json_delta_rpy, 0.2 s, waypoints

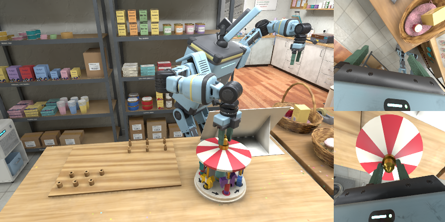R 462 -543 238, -1 0 -100, 17 99 -1, 37. L 422 418 380, 0 0 -100, 0 -100 0, 110. Base. Camera 807 -1224 727, -63 64 -44, 72 69 -2

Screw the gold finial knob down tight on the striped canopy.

{"right": {"position": {"x": 0.5, "y": 0.1, "z": 0.2}, "rotation": {"roll": 0.2, "pitch": -0.3, "yaw": 2.9}}, "left": {"position": {"x": 0.4, "y": -0.1, "z": 0.5}, "rotation": {"roll": 0.1, "pitch": 0.0, "yaw": 0.0}}, "base": {"forward": -0.2, "left": -0.2, "turn_left": 0.0}}
